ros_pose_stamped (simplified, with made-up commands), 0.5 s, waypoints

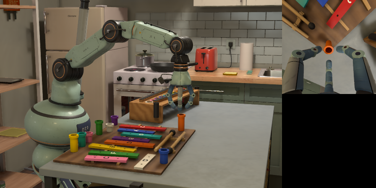R 605 -200 114, 0 0 -100, -21 98 0, 46, tips 0 -31 147, 27 16 147, -27 15 146. Base. Camera 1011 -1837 483, -33 93 -19, 94 33 -1
pose: {position: {x: 0.6053, y: -0.2003, z: 0.1141}, orientation: {x: 0.106, y: -0.994, z: -0.001, w: 0.001}}
gripper: {position: 0.0457}
thumb: {thumb_x: 0.0000, thumb_y: -0.0308, thumb_z: 0.1466}
index: {index_x: 0.0268, index_y: 0.0156, index_z: 0.1466}
middle: {middle_x: -0.0266, middle_y: 0.0152, middle_z: 0.1462}
base: {forward: 0.0000, left: 0.0000, turn_left: 0.000}

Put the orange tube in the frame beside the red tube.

pose: {position: {x: 0.6100, y: -0.1969, z: 0.0794}, orientation: {x: 0.101, y: -0.995, z: 0.004, w: 0.000}}
gripper: {position: 0.0458}
thumb: {thumb_x: 0.0000, thumb_y: -0.0309, thumb_z: 0.1465}
index: {index_x: 0.0266, index_y: 0.0156, index_z: 0.1466}
middle: {middle_x: -0.0267, middle_y: 0.0153, middle_z: 0.1461}
base: {forward: -0.0001, left: 0.0000, turn_left: 0.000}
